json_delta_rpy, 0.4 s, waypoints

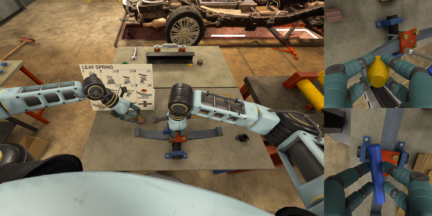R 339 5 276, 0 0 -100, 93 36 0, 12, tips 18 -16 130, 19 11 130, -19 15 131, -19 -13 130. L 365 194 267, 6 -47 -88, -2 -88 47, 7, tips 18 11 130, 19 -12 129, -19 -11 130, -19 11 129. Base. Head 12 57. Camera 122 16 775, 53 11 -84, 20 -98 0

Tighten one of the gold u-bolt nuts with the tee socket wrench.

{"right": {"position": {"x": 0.8, "y": -1.7, "z": 0.5}, "rotation": {"roll": 0.4, "pitch": -0.5, "yaw": -59.2}, "grip": 0.00, "thumb": {"thumb_x": 0.3, "thumb_y": 27.1, "thumb_z": -14.0}, "index": {"index_x": -1.0, "index_y": -36.9, "index_z": -27.0}, "middle": {"middle_x": -1.0, "middle_y": -41.2, "middle_z": -30.1}, "ring": {"ring_x": 0.0, "ring_y": 35.7, "ring_z": -25.8}}, "left": {"position": {"x": 0.0, "y": -0.4, "z": 0.2}, "rotation": {"roll": 0.1, "pitch": 0.0, "yaw": 0.0}, "grip": 0.00, "thumb": {"thumb_x": -2.5, "thumb_y": -23.3, "thumb_z": -12.1}, "index": {"index_x": 3.0, "index_y": 36.0, "index_z": -26.0}, "middle": {"middle_x": 3.0, "middle_y": 36.0, "middle_z": -26.0}, "ring": {"ring_x": 3.0, "ring_y": -36.0, "ring_z": -27.0}}, "base": {"forward": 0.1, "left": -0.1, "turn_left": 0.0}, "head": {"pan": -0.1, "tilt": 0.0}}
